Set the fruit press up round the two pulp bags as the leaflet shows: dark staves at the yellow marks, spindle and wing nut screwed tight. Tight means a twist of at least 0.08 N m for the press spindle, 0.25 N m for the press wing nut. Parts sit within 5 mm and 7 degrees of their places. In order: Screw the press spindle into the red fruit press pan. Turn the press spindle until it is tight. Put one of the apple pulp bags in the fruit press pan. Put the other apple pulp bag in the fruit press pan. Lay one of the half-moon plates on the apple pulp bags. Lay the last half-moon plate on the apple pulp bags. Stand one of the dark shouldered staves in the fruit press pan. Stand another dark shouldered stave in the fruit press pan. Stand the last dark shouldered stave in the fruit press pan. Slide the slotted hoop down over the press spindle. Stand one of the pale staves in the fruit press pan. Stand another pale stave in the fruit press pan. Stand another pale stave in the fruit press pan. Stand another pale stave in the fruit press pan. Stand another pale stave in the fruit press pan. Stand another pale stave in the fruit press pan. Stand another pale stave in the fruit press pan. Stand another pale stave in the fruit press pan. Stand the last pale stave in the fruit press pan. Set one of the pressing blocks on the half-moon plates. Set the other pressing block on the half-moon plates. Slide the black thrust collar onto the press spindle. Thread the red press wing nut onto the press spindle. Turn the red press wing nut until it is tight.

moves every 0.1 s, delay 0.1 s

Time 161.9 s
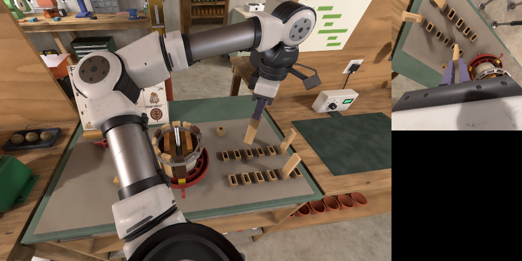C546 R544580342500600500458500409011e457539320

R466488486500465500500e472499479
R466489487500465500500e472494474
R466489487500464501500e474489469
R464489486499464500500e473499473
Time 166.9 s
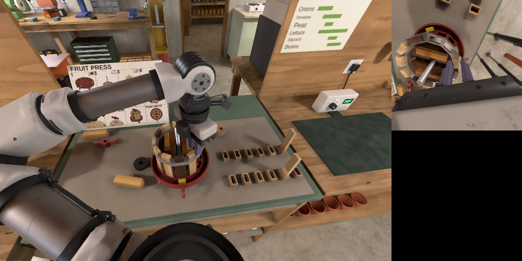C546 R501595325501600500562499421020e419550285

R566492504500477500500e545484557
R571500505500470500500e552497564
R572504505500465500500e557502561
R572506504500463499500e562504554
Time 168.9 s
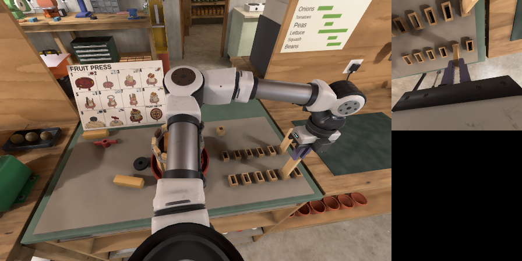C546 R584615329500600499599500513012e493553336

hold
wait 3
R500485500
R499470500
R491459500
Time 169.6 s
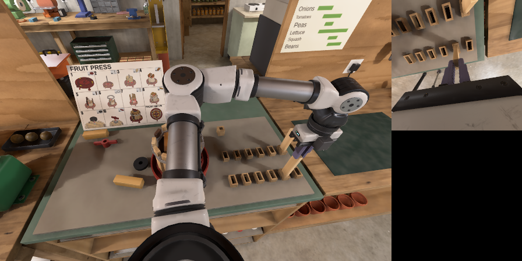C546 R584613329500600499599500513011e493552335

R481457500500501500500e483484493
R468459500500503500500
R458464500500506501500
R451470501500509501500
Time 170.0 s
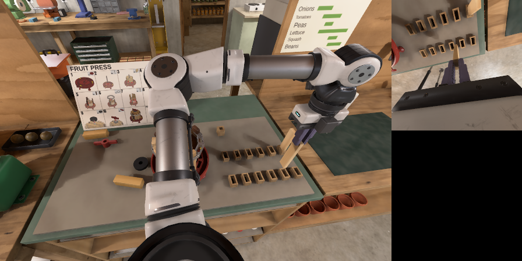C546 R577595329501600500599499511011e486545332

R448474501499513501500
R445478502499514501500e453506487
R444480502500515501500
R444482502500515500500
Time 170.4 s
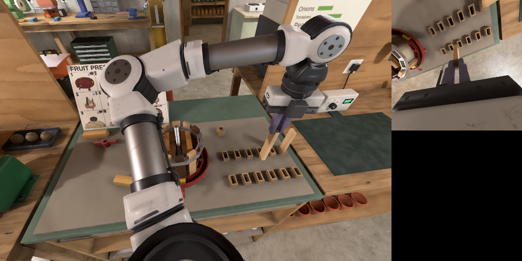C546 R552583330501600500600499492011e467544327

R444483501500516500500e452499472
R444484501499516501500e454497469
R443485501500514501500e456494463
R444486502500511501500e459497462
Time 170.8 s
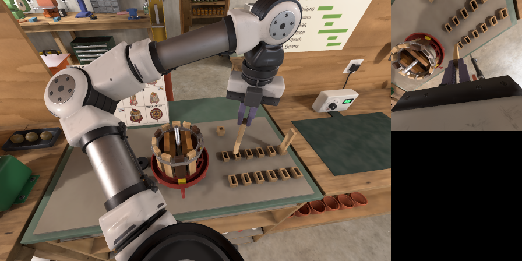C546 R529576331501600500595499470011e447545317

R444486502500508501500e462494458
R452489502e470497464
R461493501e477496468
R476500501e485496476
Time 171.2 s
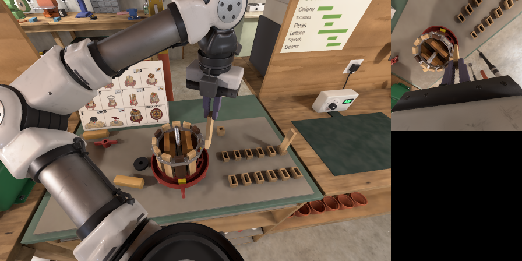C546 R510571332501600500592499462011e431544300

R488504501e492494484
R496505500e497496492
R499502500
hold
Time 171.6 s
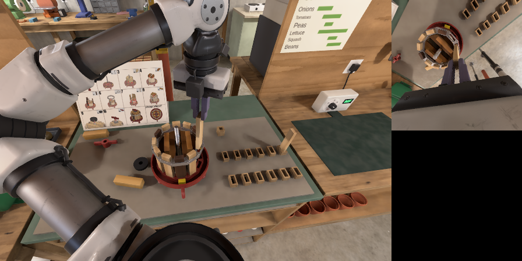C546 R503572332500600500592500462011e427542293

hold
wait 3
R500503500499500499500
R499507500
R499511500
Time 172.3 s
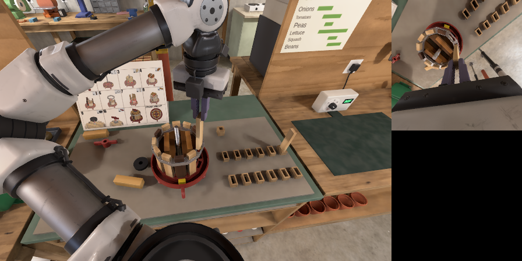C546 R503572332501600499592499462011e427542293

R499516500
R500527500
R500538501
R500544501
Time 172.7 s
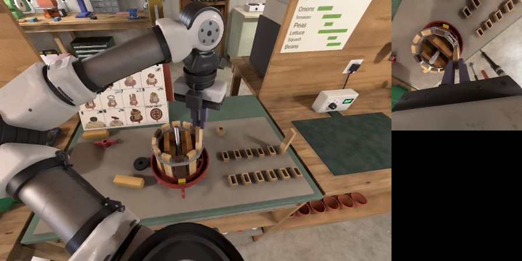C546 R502579332501600499592499462011e425546293

R499543501
R499534500
R500524500
R500518500
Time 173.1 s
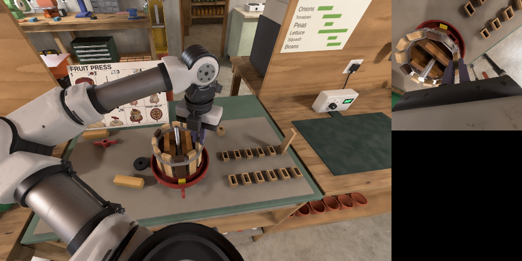C546 R503597332501600499592498461011e422554293

R500514500
R500508500
hold
hold
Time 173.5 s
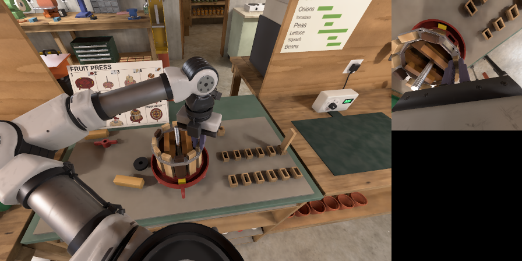C546 R503602332501600499592499461011e421556294

R500500500
hold
hold
hold
R500500500500500500510
R500500500500500500509
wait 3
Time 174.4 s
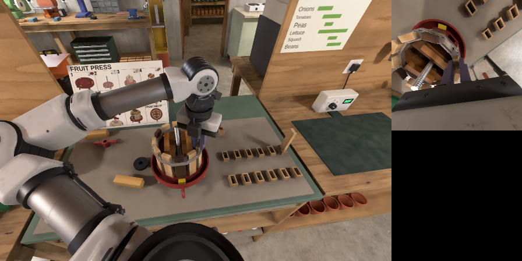C546 R503602332501600499592499461020e421556293

hold
R500496500
R500486500
R504477501
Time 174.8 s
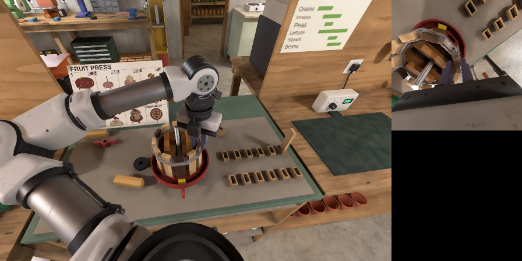C546 R503601332501600499592499461020e421556293

R515473504
R530476509500498500508
R547485514500495500500
R558493518500491500500
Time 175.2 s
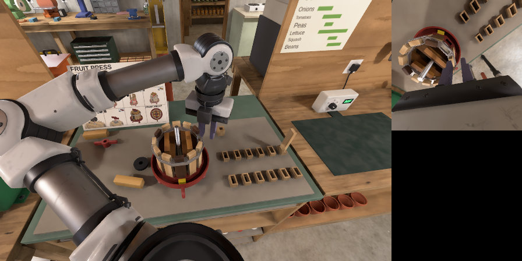C546 R511591334501600499593499463020e427549298

R563500519500487500500e551481542
R564503519500485500500e553498545
R564506519500484500500e556505543
R564508519501484500500e557502535
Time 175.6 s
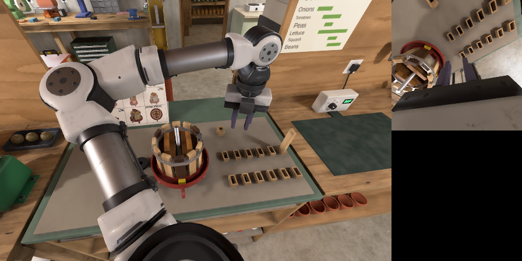C546 R534590341500600499598499478028e448542316

R564508519501484500500e559501529
R564508519501485499500e560512528
R563511519500486499500e561514524
R562514519500488500500e561511517
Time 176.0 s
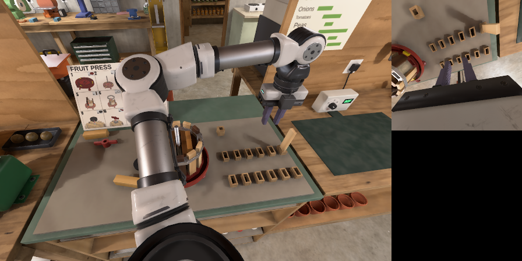C546 R564594350500600499600500503028e473544329

R562517519501493500500
R556522517501496499500
R542529514
R527533510
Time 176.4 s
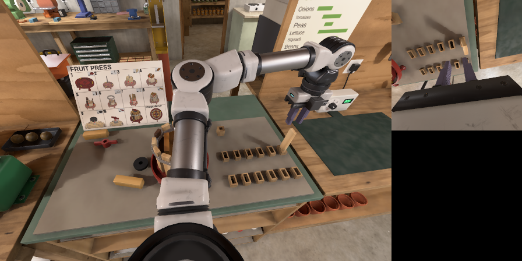C546 R588602356500600498599500513028e498549335

R512532505
R503526502
R499518501
R500510500500500500472
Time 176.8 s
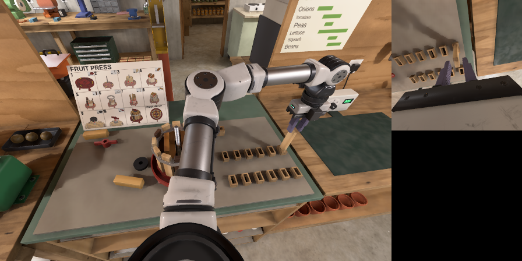C546 R593614358500600499599500513028e505556336

R500505500
hold
hold
hold
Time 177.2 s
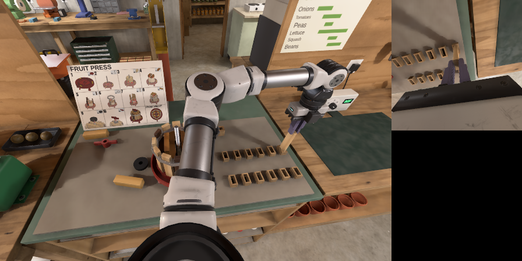C546 R593615358500600499599500513011e505557336

hold
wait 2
R500485500
R498469499
R490457497
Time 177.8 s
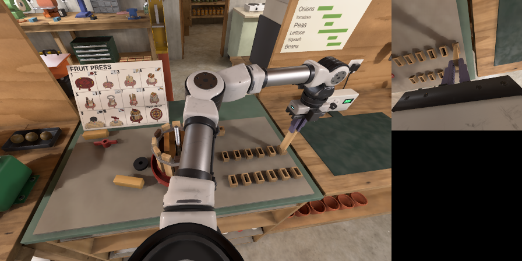C546 R593612358500600499599500513011e505556336

R479455495
R465458493
R453464491
R446470490
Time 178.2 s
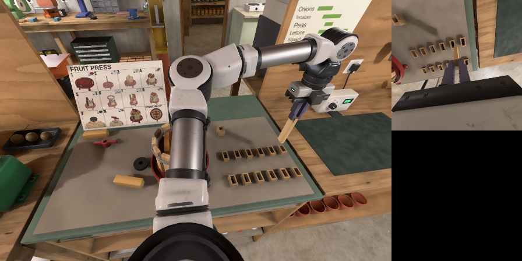C546 R582594356501600499599500513011e497547334

R443475489e447489488
R442479488e446493485
R440481488500501501500e447495482
R440483488
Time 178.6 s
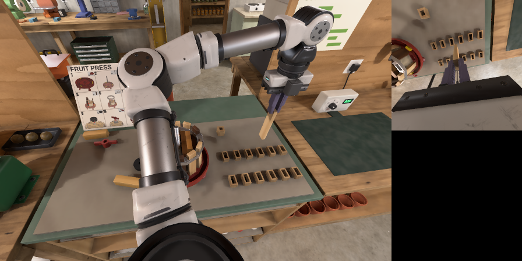C546 R562584352501600499599499513011e475541328

R440484489
R440484489
R439484488
R439485488
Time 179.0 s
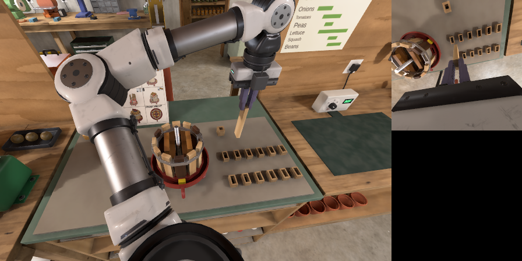C546 R537577348501600500599499512011e454540318

R440486489e458509469
R446489490e464512472
R455493491e471510475
R471500495e481504480
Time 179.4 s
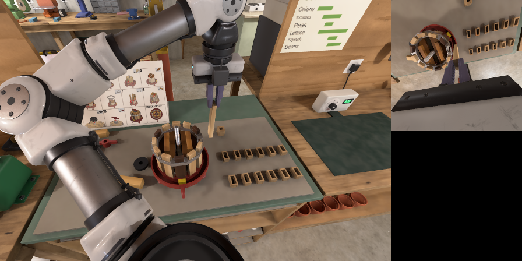C546 R512571343501600500599499512011e436543306

R485505497e489499486
R494505499e496498493
Re498499497
hold
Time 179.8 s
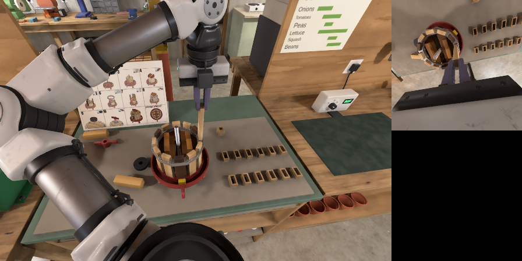C546 R504572342500600500599500512011e430544299

hold
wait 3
R500503501499500499500
R500507501499500498500
R500511501
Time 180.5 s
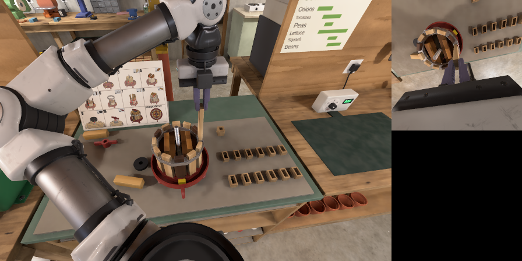C546 R504572342501600499599499512011e430544299

R500515500
R500526500
R500538500
R500544501e493506493
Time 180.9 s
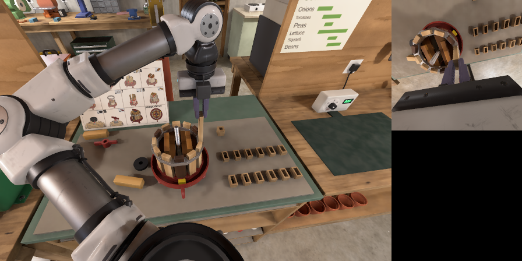C546 R504582342502600499599498512011e428548299

R500544501500499500500e493503492
R499534500
R500524500
R499518501
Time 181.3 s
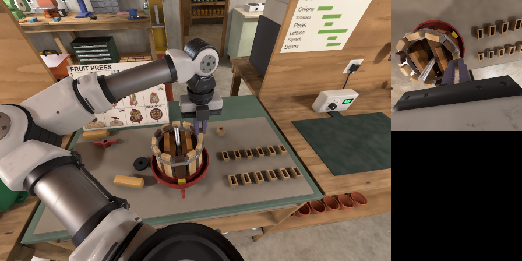C546 R504598342502600499599498513011e426551298

R500514500
R500508500
hold
hold
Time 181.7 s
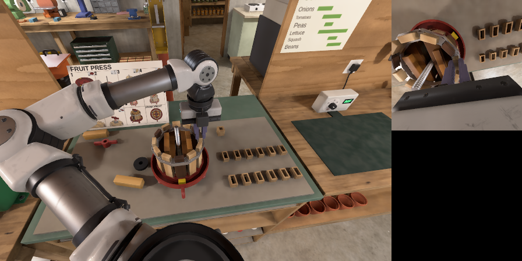C546 R504602342502600499599498513011e425554298

R500501501500500500510
R500501501500500500509
hold
hold
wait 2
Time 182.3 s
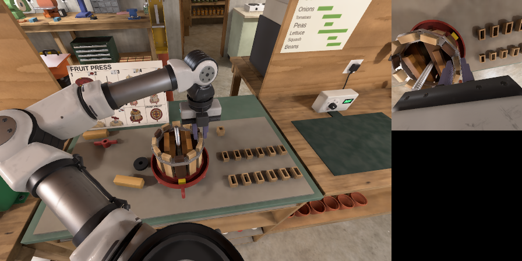C546 R504602342502600499599498513020e425554298

R500496499
R500490500
R498477500
R496461498
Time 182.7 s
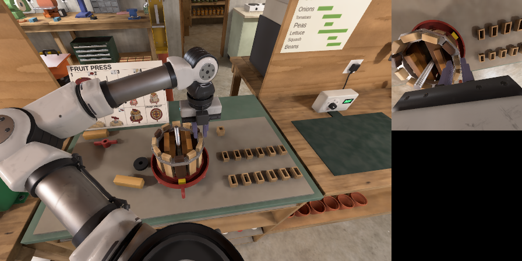C546 R504600342502600499599498513020e425553298

R489453496500502500525
R481457494500505500500
R473469492500512500500
R466484491500522501500e486500474
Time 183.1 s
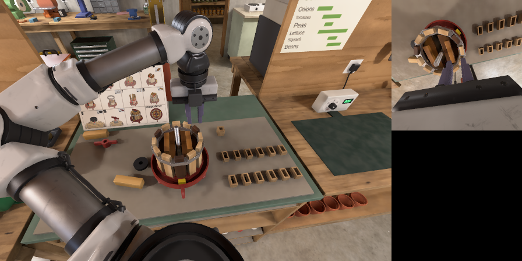C546 R498582340502600499600498508020e425547293

R464496490500530501500e484500468
R465504490500535500500e484503468
R466509491500537500500e485506469
R466514491501538501500e486506467
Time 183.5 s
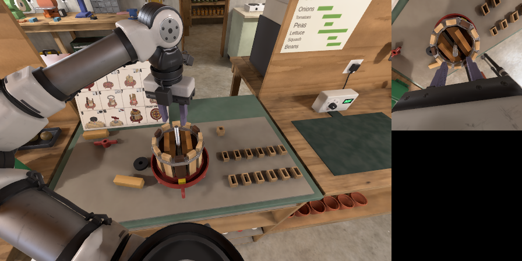C546 R485580337502600499596498471045e418547281

R467517491501538501500e489502465
R467518491500538500500e490504466
R467519491500538500500e491505466
R467520491501538500500e493506467
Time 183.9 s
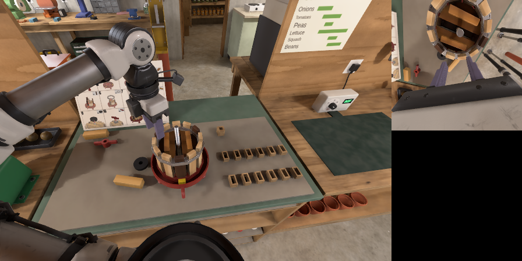C546 R469588333502600499561499421045e413549267

R466521491501538501500e493511470
R466523491500538501500e493514471
R464528490500536501500e495514470
R460534489500531501500e494523469
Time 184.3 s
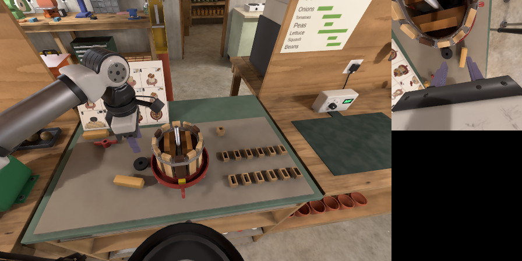C546 R456597329501600500511500401045e410554254

R459541489500522500500
R461548490500512500500
R469551491
R478551493
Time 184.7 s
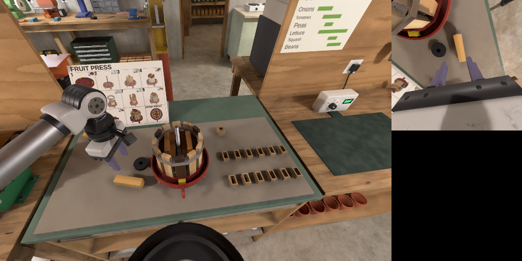C546 R441613325501600500485500401045e408566242

R487544496
R494531499
R498516500
hold
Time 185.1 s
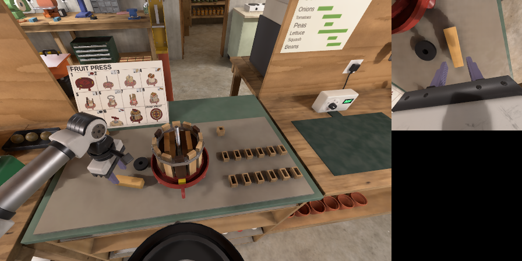C546 R435631324501600500484500401045e407576237

R500501500
hold
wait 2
R500510500
R500519499
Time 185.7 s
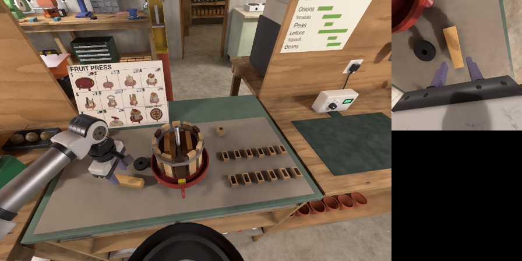C546 R435632324501600500484500401045e407577237

R500520499
R500515500
R500508500
hold
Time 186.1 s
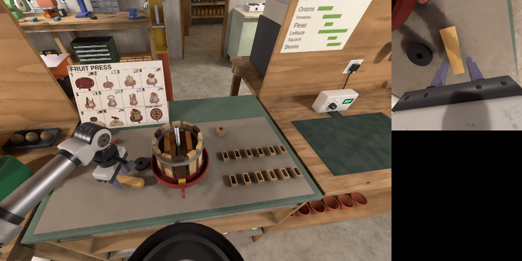C546 R435639323501600500484500401045e407580237

R500500500
R500500500500500501471
hold
R500500500500500500500
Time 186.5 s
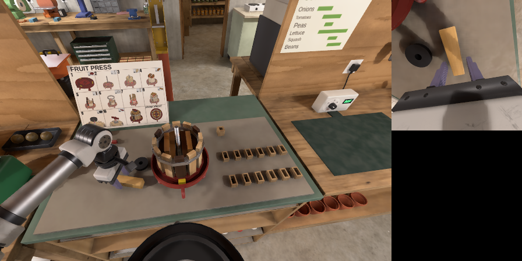C546 R435640323501600500484501401045e407580237

hold
hold
hold
hold
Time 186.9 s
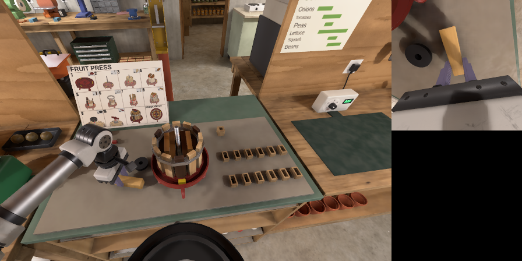C546 R435640323501600500484500401027e407580237

hold
R500493500
R500483500
R502464500
R504446500
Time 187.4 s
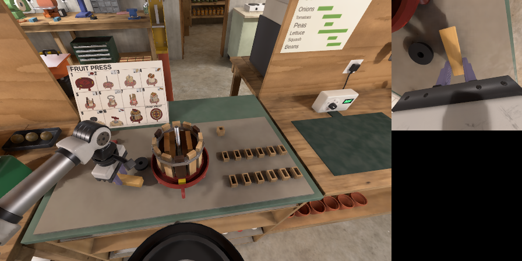C546 R435635323500600500484500401027e407579237

R508436500
R513434499
R521436499500498499500e507454506
R530440499500495499500e511448509
